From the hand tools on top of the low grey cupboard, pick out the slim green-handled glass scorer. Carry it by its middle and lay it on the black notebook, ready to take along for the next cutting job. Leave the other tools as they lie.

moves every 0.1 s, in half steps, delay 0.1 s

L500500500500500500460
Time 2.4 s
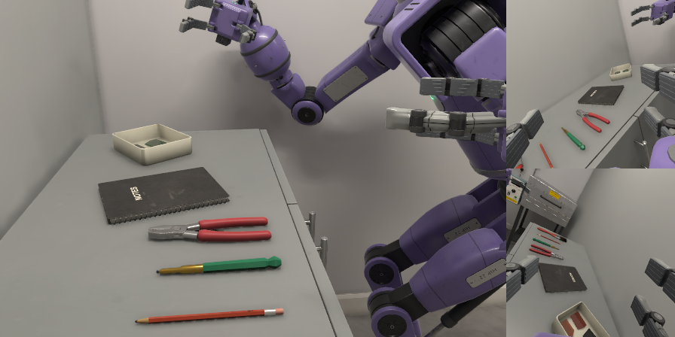C521 R477516509477507403408466519128e541579581 L544531378416507554554512583128e640575398

L490508500499498494460
L475522502495494481460
L455536505491488468500
L440548506489482458500
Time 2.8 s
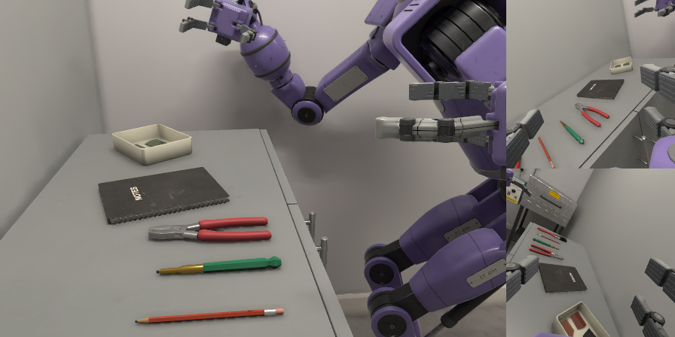C521 R477516509477507403408466519128e541579581 L540534378415516551553509585125e641573396

L430556505486476449460
L424558504484470447460
L422556504482466448460e492388422
L424554506480462450460e464380411
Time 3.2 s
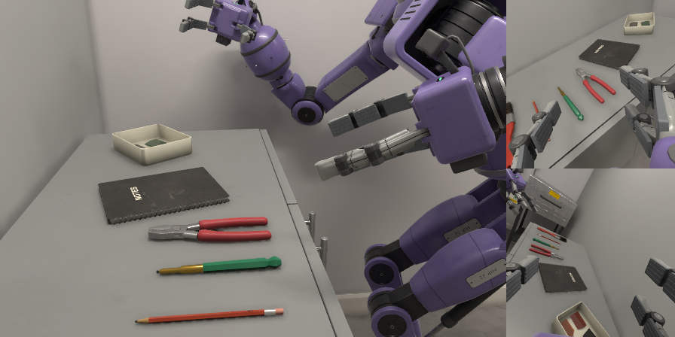C521 R477516509477507403408466519128e541579581 L524546379421552532538501593085e645556385

L424550506479458452466e431372402
L426548504476454458500e390376403
L428542505474454463500
L430536505473454467500
